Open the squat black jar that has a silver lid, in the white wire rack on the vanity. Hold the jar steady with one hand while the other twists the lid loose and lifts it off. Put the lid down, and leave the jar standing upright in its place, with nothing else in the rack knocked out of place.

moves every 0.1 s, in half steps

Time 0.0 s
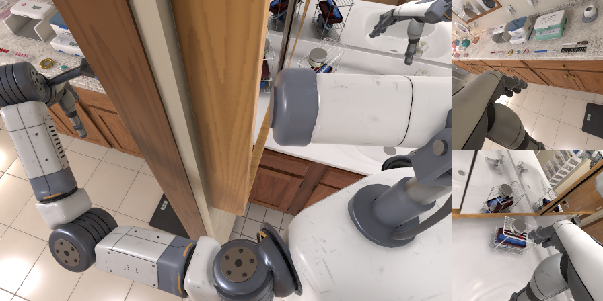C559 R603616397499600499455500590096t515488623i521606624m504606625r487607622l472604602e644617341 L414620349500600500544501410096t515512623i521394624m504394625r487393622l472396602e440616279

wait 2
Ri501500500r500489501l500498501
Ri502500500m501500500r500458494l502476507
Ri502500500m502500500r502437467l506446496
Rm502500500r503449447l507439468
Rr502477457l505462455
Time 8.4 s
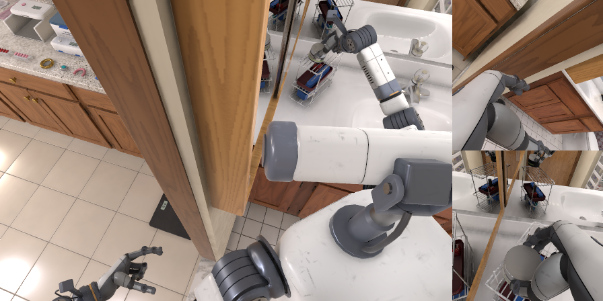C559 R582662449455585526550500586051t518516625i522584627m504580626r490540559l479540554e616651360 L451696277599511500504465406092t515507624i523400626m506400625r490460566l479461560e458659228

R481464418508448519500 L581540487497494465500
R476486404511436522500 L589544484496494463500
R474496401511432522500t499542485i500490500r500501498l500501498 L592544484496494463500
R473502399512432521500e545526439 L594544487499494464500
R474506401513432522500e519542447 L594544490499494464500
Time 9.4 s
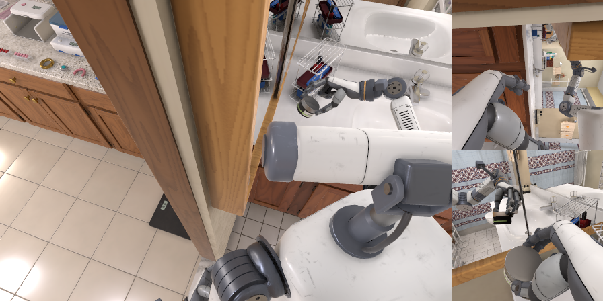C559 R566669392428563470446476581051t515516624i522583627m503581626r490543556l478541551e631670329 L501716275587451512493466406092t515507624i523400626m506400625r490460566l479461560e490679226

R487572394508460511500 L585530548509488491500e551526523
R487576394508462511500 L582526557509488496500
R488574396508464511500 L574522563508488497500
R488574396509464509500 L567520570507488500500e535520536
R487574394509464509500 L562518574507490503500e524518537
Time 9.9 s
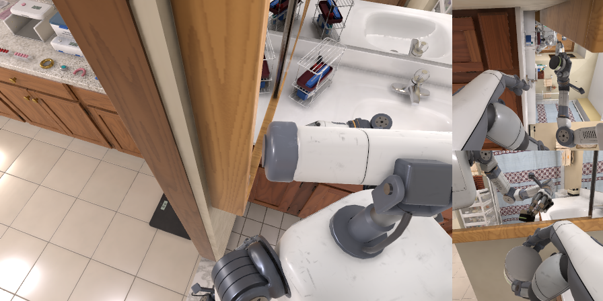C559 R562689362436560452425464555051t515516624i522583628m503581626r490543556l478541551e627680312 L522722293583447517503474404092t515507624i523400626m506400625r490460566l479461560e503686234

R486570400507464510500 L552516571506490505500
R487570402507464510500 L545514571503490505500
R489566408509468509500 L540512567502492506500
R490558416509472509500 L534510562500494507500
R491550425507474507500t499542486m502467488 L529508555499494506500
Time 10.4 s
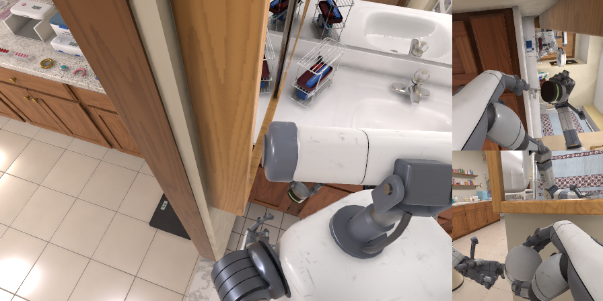C559 R559707337447559439416453528051t515516624i522583628m504581626r490543556l478541551e623683300 L534726311584450522511477403092t515507624i523400626m506400625r490460566l479461560e510690245

R492542437506478505500 L525508549501494504500
R493536449505482504500 L522506541501494504500
R493530459502484503500 L517504532
R497516475t504542486 L510504517501498502500
hold
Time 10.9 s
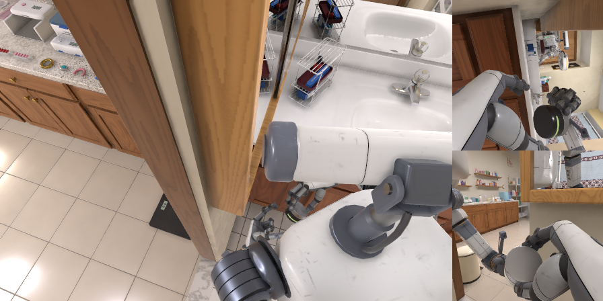C559 R557715325453559434415450516051t510516624i523582628m507581626r490543556l478541551e621684297 L539727319584452524515479404092t515507624i523400626m506400625r490460566l479461560e513691252

hold
Rt506542486
L503498500t500495500i500504500m500505500
L512492504
L523486505499498498500t500495500i500504500m500505500
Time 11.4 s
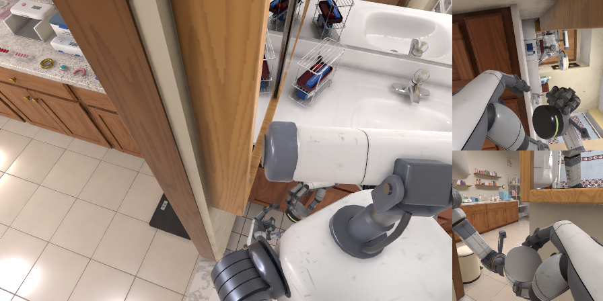C559 R557715326453559434415450516051t513515624i523582628m507581626r490543556l478541551e621684297 L541726320584452525516479404083t515502624i523404626m506404625r490460566l479461560e514691251

Rt505543485 L530484508497498500500t500496500i500503500m500505500e514494478
L533482509t500495500i500504500m500505500e508494477
L529482506m500505500e510494483
L526484506499498498500t500496500i500503500m500505500e510496486
L523486505t500496500i500503500m501505500e506496488
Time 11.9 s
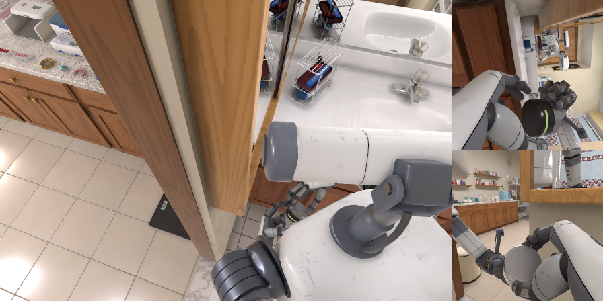C559 R558715326453559434415450516051t514515624i523583628m507581626r490543556l478541551e621684297 L549721322583451526517477404071t515496624i523409626m506412625r490460566l479461560e517689246

Rt505543485 L518490505t500496500i500503500m501505500e503498490
L510496503t500496500i500503500m500505500e499498496
Lt500496500i500503500m500505500
Lt500496500i500503500m500505500
Lt500496500i500504500m500505500
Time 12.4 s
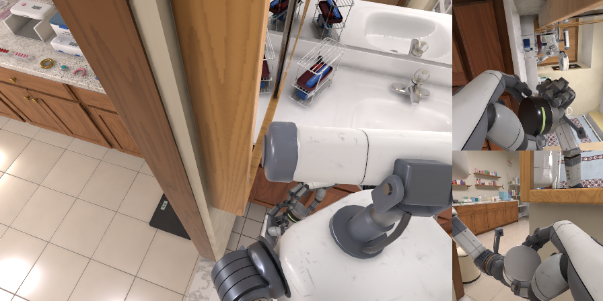C559 R558715326453559434415450516051t516515624i524583628m507581626r490543556l478541551e621684297 L551720322583451527517477404060t515491624i523413626m506419625r490460566l479461560e517689245

Lt500496500m500505500
Lt500501500i500504500m500501500
R500500500 Li500504500
Li500504500
L500498500i500504500
Li500505500
hold
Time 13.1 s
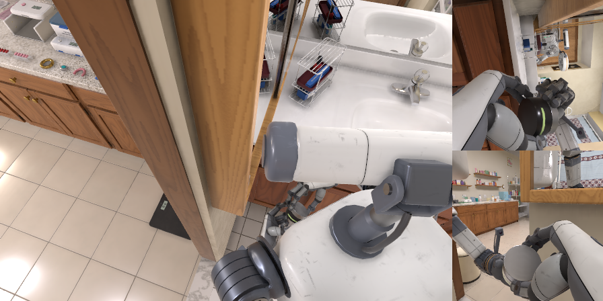C559 R558715326453559434415450516051t516515624i524583628m507581626r490543556l478541551e621684297 L551720322583451527517477404056t515492624i523421626m506421625r490460566l479461560e517689245

Lt501483499i500507499m500508498r500500499l500500499
Lt502464493i499515497m499516495r500500497l500500497
Lt504452486i498523495m499522493
Rt502533491i499493500m499474492 Li498523495r500500497l501499497
Rt500512498i500498500m500491498 Lt504453485i498526494m500525492r500500497l501499497
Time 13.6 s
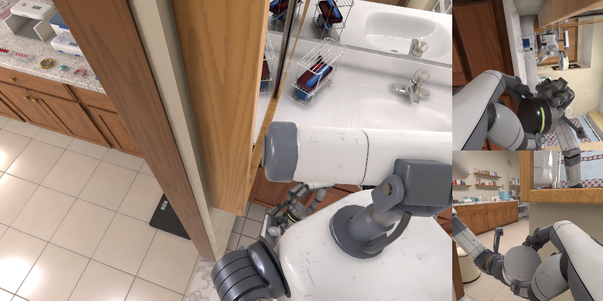C559 R558715326453559434415450516052t517515624i524583628m507581626r490543556l478541551e621684297 L551720322583451526517477404051t515488625i524422625m506422625r490460563l479460556e517689245

R501498502t500499500i500501500m500501500
Rt500497500i500503501m500503500 Lr500500497l500500498
Rt500496500i500505501m500505500
Rt500486499i500513499m500509499r500498504l500500503 Lr500499497l500500498
R501500502503500500500t499489500i500512498m500506500r500499504l500499503
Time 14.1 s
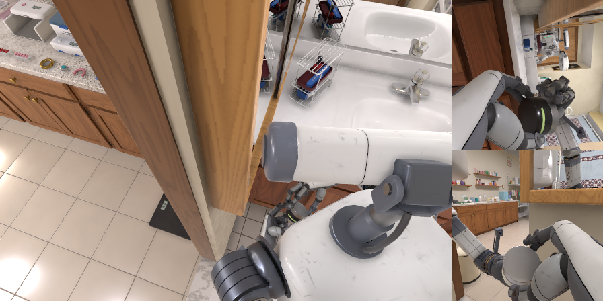C559 R558714326453559434415450516072t516505624i524594628m507589626r490541558l478541552e621684297 L551720322583451526517477404051t515488625i525423625m507423625r490460559l479460553e517689245

R502496499510506498500t499495500i500507498m499503500r500498507l501498506 L500500500
R501494494520512493500i500500498l501499504 Lt505452484r500499498l500499499
R501494492526516492500t500503500i500496499r500500504l500500503
R501492494527518493500i500494499r500500502l500500502
R501492494524516493500t500501500i500494499r500500502 Lr500498499l500499499
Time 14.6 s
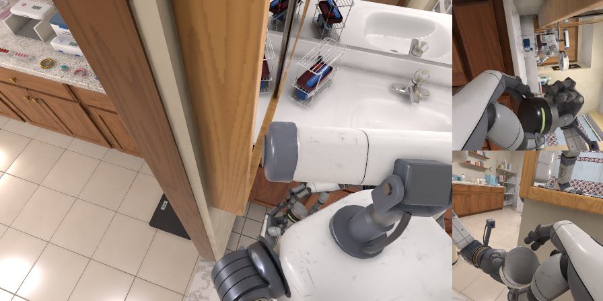C559 R558713325451574454414453516072t515504624i524592626m506590626r490541564l478540558e623680287 L551720322583451526517477404051t515488625i525422626m507422625r490459556l478459552e517689245

R501494494523514494500m500499499r500500502
R501496494520512493500i500499500l501500501
R499496496515510494500r500500501
R500498497508506497500
R500500500503502500500 Lt506453484
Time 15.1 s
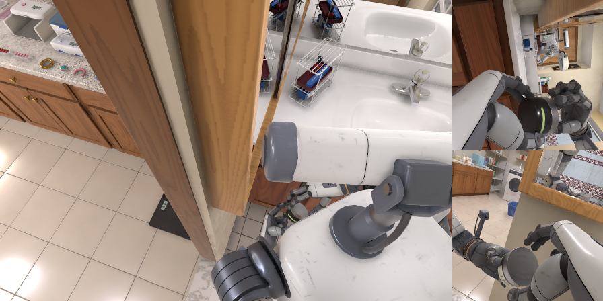C559 R558713325452582468412455518071t515504624i524590625m506589625r490540566l479540559e624676277 L551720322583451526517477404051t515488625i525422626m507422625r490457556l478458551e517689245

hold
R500500500
Rt500505500i500495500m500495500
R498502497501500502500e490502493
R497506495501502502500t500505500i500495500m500495500
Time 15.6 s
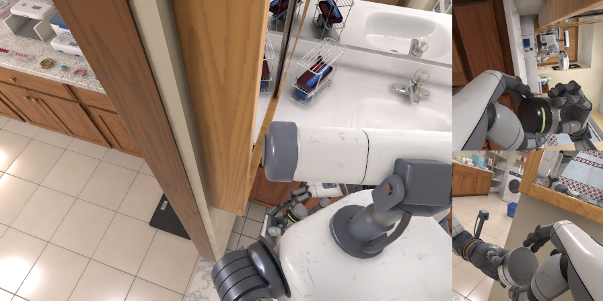C559 R558713324450581469413454517062t515508624i524585625m506585625r490540566l479540559e622676277 L551720322583451526517477404051t516488624i525422626m507423625r490457556l478458551e517689245

R498504497501502502500t500505500i500495500m500495500
R499502498t500505500i500495500m500495500
Rt500505500i500495500m500495500
Rt500499500i500499500m500501500
Rt500517498i499492499m500493498r500500499l500500499
Rt502535492i499484497m500484496r500500497l500500497
Rt504547485i498477495m500478493
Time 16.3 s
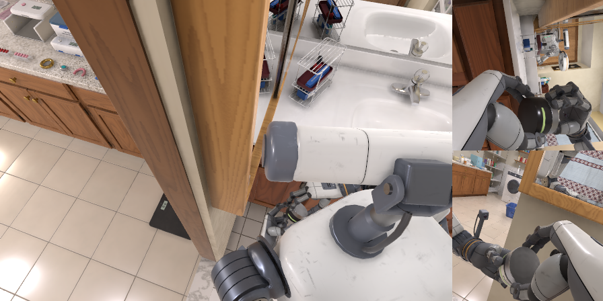C559 R557714324450581470413453518052t515513624i524580625m506580625r490540565l479540558e622676276 L551720322583451526517477404051t516488624i525422626m507423625r490457556l478458551e517689245

Rm500478494r500500497
Rt504547484i498475495m500476493r500500497l501501498
R500500500503498500500l501501498
R500500500509486506500r500500497l501501498
R499500498518470512500m499476493l500500498 Lt507453484i496525493
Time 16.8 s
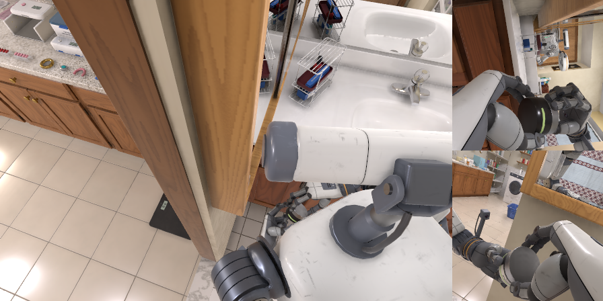C559 R557714324450581470414451513051t517513624i525579625m506579625r490540561l479541554e622677277 L551720322583451526517477404051t514488624i525423626m508422625r490457556l478458551e517689245

R499500498530450518500r500501497l500500498
R499498498540432526500
R499500498544424528500t497548484m500479494r500501498l500501498 Lt511451484i496524494m498524492
R500500500545424529500
R502500499545426529500t497548483r500501498e503506588
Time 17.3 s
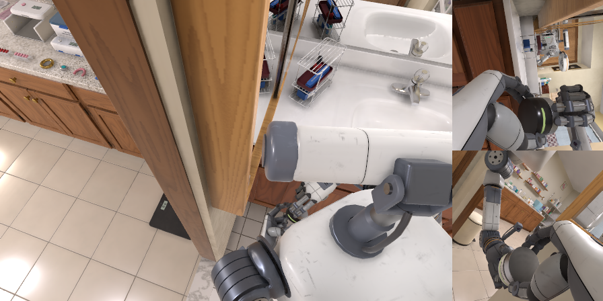C559 R557713324450581470438442447051t517513625i524579625m505579625r490541557l478541552e624682298 L551720322583451527517477404051t517489624i523423625m507424625r490457556l478458551e517689245

R502500499547426528500e516490599
R500502500546426527500m501477492r500501499e518478602
R500502500544426528500e510472601
R500502500545426529500e502472589
R499500498545426529500e494474578 Lt504451484i498524494m499522492
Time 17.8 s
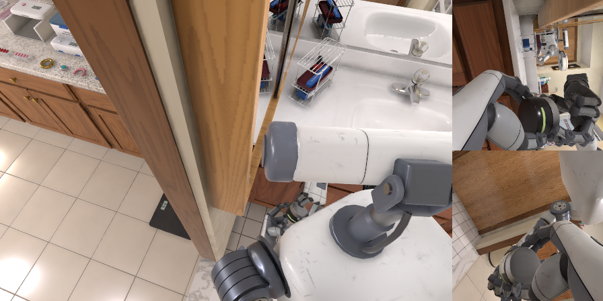C559 R558713324450581469506468405051t513513624i525578625m507580625r490542556l478542551e627676324 L551720322583451526517477404051t517489624i523423625m506424625r490457556l478458551e517689245

R499500498545426529500t506547484r499501500e490474569
R499500498545428529500e489474557
R499500498536442523500e491476546
R499500498527456518500
R499500498514476510500
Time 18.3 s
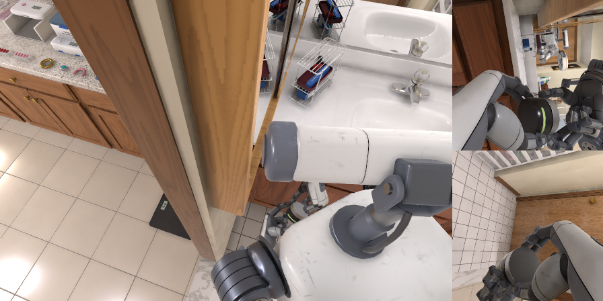C559 R558713324450581470562509422051t515513624i525578625m507579625r490543556l478542551e625670338 L551720322583451526517477404051t516489624i523423625m506424625r490457556l478458551e517689245

hold
hold
R500498497500502500500t503537490i497482496m499482495
R502498499t501513499i499494500m500494499
Rt500499500i500501500m500501500 Lt504451484
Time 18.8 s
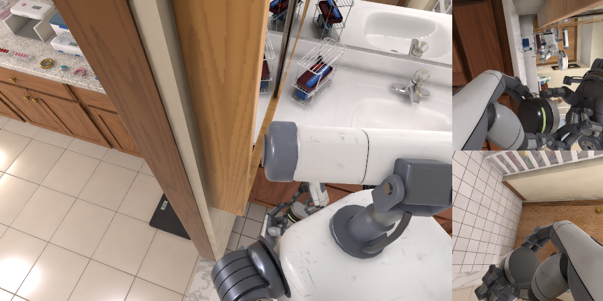C559 R558713324450581470564511424052t515512625i525579625m507579625r490543556l478542551e625670338 L551720322583451526517477404051t517489624i523423625m506424625r490457556l478458551e517689245

Rt500497500i500503500m500503500
Rt500496499i500505500m500505500
R500498500500502500500t500488499i499514500m500514500r500498503l500499501
R500500500492514496500t499490499i499509500m500509500r500499503l501498505 Lt502451484
R500500500482530488500t500496500i499504500m499503500r500498507l500499504
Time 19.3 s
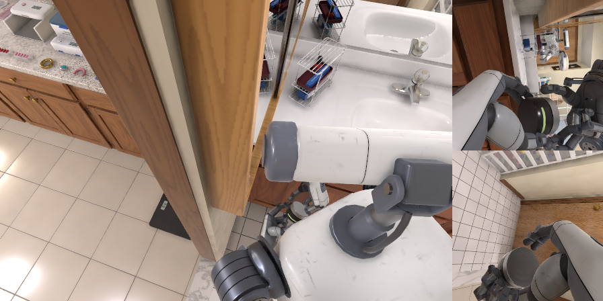C559 R558713324450581470561508421076t515501624i524591626m507591625r490542558l478540553e625670338 L551720322583451526517477404051t517489624i523423625m505424625r490457556l478458551e517689245

R500502500469550480500t500503500l500499503
R500502500460566474500r500500504l500500502
R502502499456572472500r500500502
R500502497456572472500r500500502l501500502
R499502498455574471500
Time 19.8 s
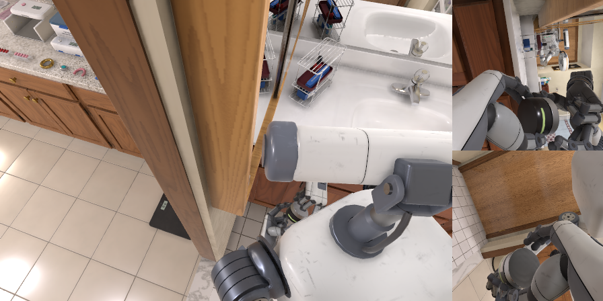C559 R558713324450581470505467406071t515503624i524590626m506589625r490541564l478540557e632668332 L551720322583451526517477404051t516489624i523423625m505424625r490457556l478458551e517689245

R500500500456574472500r500500502l501500502e541474471
R502500499456572472500
R502500499456572472500l500500501
R500500500456574472500
R500500500456574472500
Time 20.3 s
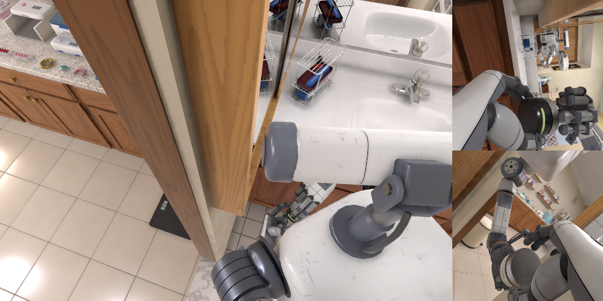C559 R558713324450581469437442449071t515503624i524590626m506589625r490541566l478540559e643660322 L551720322583451526517477404051t516489624i523423625m505424625r490457556l478458551e517689245

R500500500457574474500
R502500499459572473500e533450467
R502500499464560477500 Lt502451484
R500500500474544484500
R500500500487524492500
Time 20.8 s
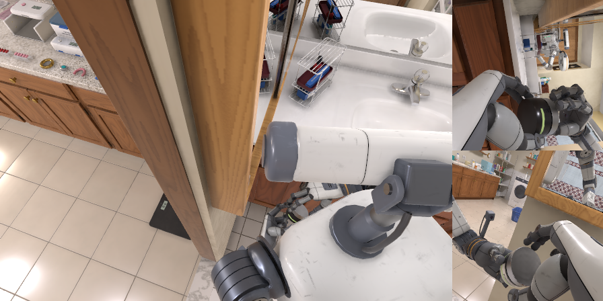C559 R558713324450581470413452514071t515503624i524590626m506589625r490541566l478540559e650649313 L551720322583451526517477404051t514489624i523423625m506423625r490457556l478458551e517689245

R500500500
hold
hold
R500500500t500507501i500496500m500495500
R501498502
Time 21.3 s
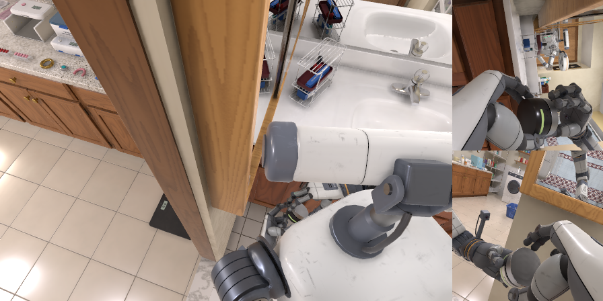C559 R558713324450581470414453518066t515507624i524588626m506587625r490541566l478540559e651649313 L551720322583451526517477404051t513489624i523423625m506423625r490457556l478458551e517689245

R501500502t500506500m500495500
R500502500t500503500i500496500m500495500 Lt506452484
Rt500503500i500496500m500495500
Rt500504500i500496500m501500500
Rt500499500i500495500m500501500
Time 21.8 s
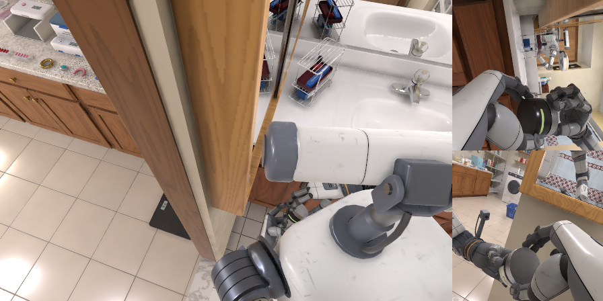C559 R558713324450581470414453518056t515511625i524582626m506583625r490541566l478540559e651649313 L551720322583451526517477404051t513489624i523423625m506423625r490457556l478458551e517689245

hold
Rt500508499m500495499r500500499
R500500500501498502500t501527495i499488498m500486497r500500497l501500498
R500500500509484506500t503543488i498480496m500479495
R500500500521468512500t504545485i498477495m499477493r500500497l501501497
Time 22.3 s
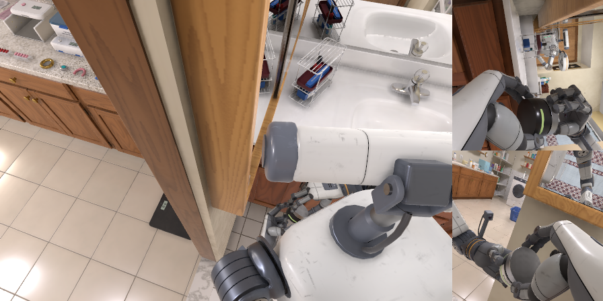C559 R558713324450581470414450508052t515514624i524580625m506582625r490541564l479540557e650650313 L551720322583451526517477404051t513489624i523423625m506423625r490457556l478458551e517689245

R498500501535444522500t504546485i497475495m499475493r500500497e479532529 Lt507452484
R497500500545424529500t504546484l501500498
R500500500549418531500r500500497l500500498
R500500500551418530500l500500498
R500500500552416532500
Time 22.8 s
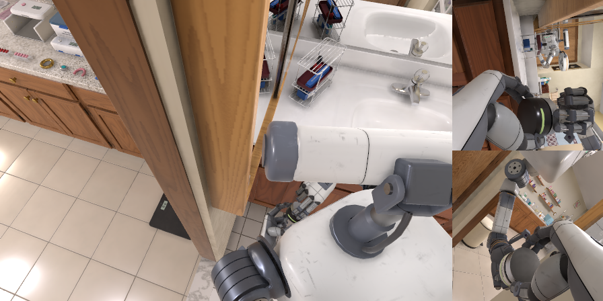C559 R558713325450581470451445432051t516514624i524579625m505580625r490540560l479540554e642661323 L550720322583451527517477404051t514489624i523423625m506423625r490457556l478458551e517689245

R498500501552416532500r500501497l500501498
R498500501552416532500
R500498500549418531500
R500496500552416532500t502547483r500501498l500501498
R498496501552416532500
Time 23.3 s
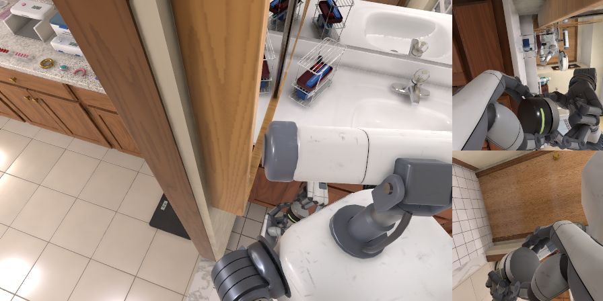C559 R558713325450581470532485406051t516514624i524579625m505580625r490542557l478542551e630669334 L551720322583451526517477404051t514489624i523423625m506423625r490457556l478458551e517689245

R498494501552416532500
R500494500549420531500e478492535
R503494500541434527500e490482534
R503494500531450520500e495482528
R500496500517472510500
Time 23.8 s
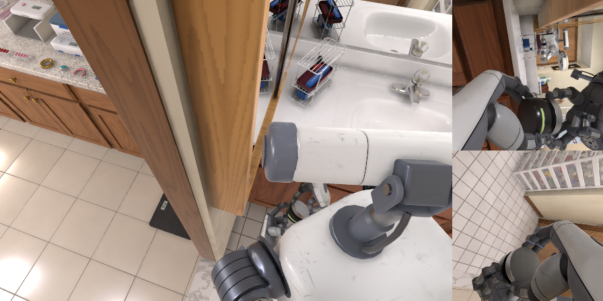C559 R558712325450581471578528445051t516514624i524580625m505581625r490542556l478542550e625667342 L551720322583451526517477404051t515489624i523423625m506423625r490457556l478458551e517689245

Rt501546484m501476493r500501500
hold
hold
R512476511498506497500
R521458527494516492500
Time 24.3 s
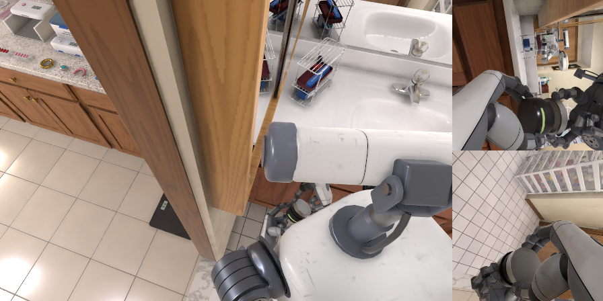C559 R560708327450582471578527443051t513514624i524579625m506581625r490543556l478542550e626665343 L551720322583451526517477404051t515489624i523423625m506423625r490457556l478458551e517689245

R508476536491534480500
R486504539486552470500
R480518544484562467500
R485522552486566466500
R502518562490566468500t506546484m500475492
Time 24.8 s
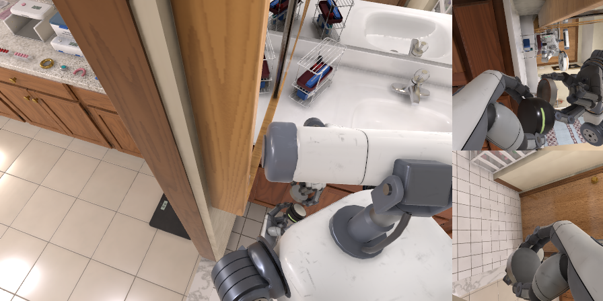C559 R559710340462591482541500409051t512514624i524579625m506581625r490543556l478542550e623665346 L551720322583451526517477404051t515489624i523423625m506423625r490457556l478458551e517689245

R519514575492568471500
R535510588494570475500
R549506597497570475500
R557502602498570477500
R559502605498570477500
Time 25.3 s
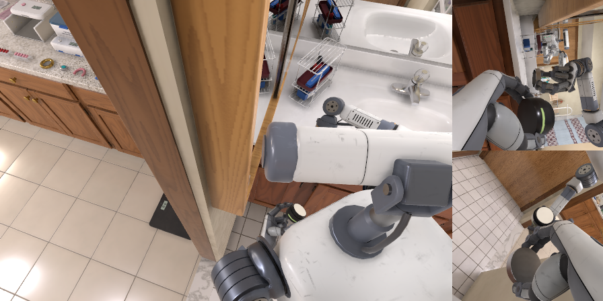C559 R572712366479598497475492404051t513514624i524579625m506581625r490543556l478542550e628660346 L551720322583451526517477404051t515489624i523423625m506423625r490457556l478458551e517689245

R559504605500568476500t507546484i497475494
R554506601501564477500
R547514587501556480500
R539526573500548483500
R522540545502530489500
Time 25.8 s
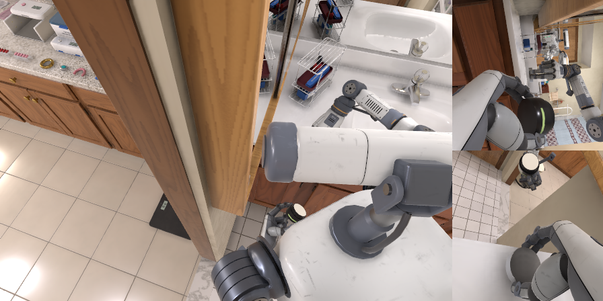C559 R586716389497600502428499431051t515514624i524579625m506581625r490543556l478542550e627657349 L551720322583451526517477404051t515489624i523423625m506423625r490457556l478458551e517689245

R508548519501512494500
R502544506
R500532503
R500516500 Lt503452484
hold
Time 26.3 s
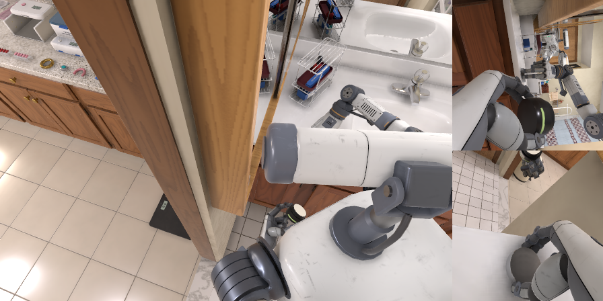C559 R586723390498600501426499433051t515514624i525579625m506581625r490543556l478542550e623660350 L551720322583451526517477404051t515489624i523423625m506423625r490457556l478458551e517689245

hold
R500510500t502525495i498487498m500487497
R500506500t500499500i500499500m500499500
R500504500t500498500i500502500m500502500
Rt500497500i500504500m500504500
